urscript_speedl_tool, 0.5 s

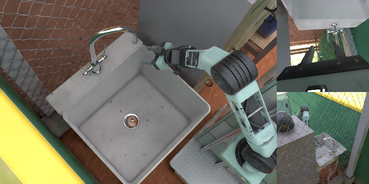R 104 1216 578, -71 62 34, -43 0 -90, 58. Camera 2271, 5 95 31, 100 -6 0

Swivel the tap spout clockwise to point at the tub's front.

speedl(in_tool([-0.064, -0.048, -0.035, 0.03, -0.03, 0.02]), a=5)
rq_move(120)
